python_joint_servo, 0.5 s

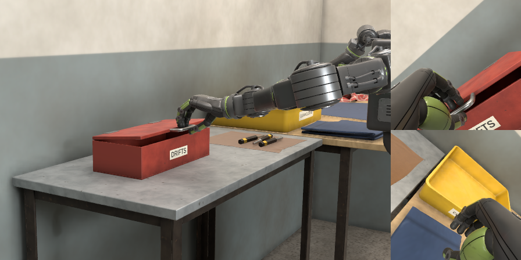R joints 66 101 -52 125 -95 66 -151, 374 -406 166, 0 0 -100, 100 0 0, 32, tips 15 23 124, 21 70 126, 4 70 125, -12 71 122, -27 73 109. L joints 75 83 -92 125 -7 -44 95, 523 345 115, 65 3 -76, -76 -2 -65, 11, tips 15 -33 125, 21 -58 125, 4 -59 125, -12 -60 122, -28 -62 109. Torso joints 325. Base. Camera -321 1653 383, 52 -83 -18, -85 -53 1
right.servo_j([1.146, 1.767, -0.904, 2.190, -1.660, 1.151, -2.633])
right.gripper.move(0.032)
right.move_thumb(0.015, 0.023, 0.124)
right.move_index(0.021, 0.070, 0.126)
right.move_middle(0.004, 0.070, 0.125)
right.move_ring(-0.012, 0.071, 0.122)
right.move_little(-0.027, 0.073, 0.109)
left.servo_j([1.306, 1.453, -1.608, 2.177, -0.116, -0.760, 1.662])
left.gripper.move(0.011)
left.move_thumb(0.015, -0.033, 0.125)
left.move_index(0.021, -0.058, 0.125)
left.move_middle(0.004, -0.059, 0.125)
left.move_ring(-0.012, -0.060, 0.122)
left.move_little(-0.028, -0.062, 0.109)
torso.move(0.325)
base.move(0.000, 0.000, 0.000)

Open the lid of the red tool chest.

right.servo_j([1.158, 1.765, -0.918, 2.190, -1.663, 1.152, -2.633])
right.move_thumb(0.015, 0.023, 0.125)
left.servo_j([1.658, 1.327, -1.572, 2.006, 0.542, -0.790, 1.160])
left.gripper.move(0.009)
left.move_thumb(0.015, -0.035, 0.124)
left.move_index(0.021, -0.059, 0.125)
left.move_ring(-0.013, -0.060, 0.122)
